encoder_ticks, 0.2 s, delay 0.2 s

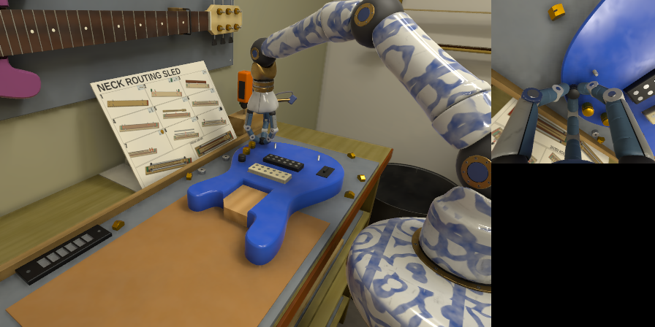R joints 33 53 20 63 -19 68 -120, 602 -242 77, -2 -2 -100, -28 96 -2, 15, tips 0 -15 146, 14 8 146, -13 7 146. Torso joints 591. Base. Camera 139 558 459, 49 -75 -45, -83 -56 3
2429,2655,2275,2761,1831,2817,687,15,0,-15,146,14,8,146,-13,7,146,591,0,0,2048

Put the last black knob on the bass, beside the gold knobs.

2429,2656,2275,2760,1831,2818,687,20,0,-18,146,17,10,146,-16,9,146,591,0,0,2048
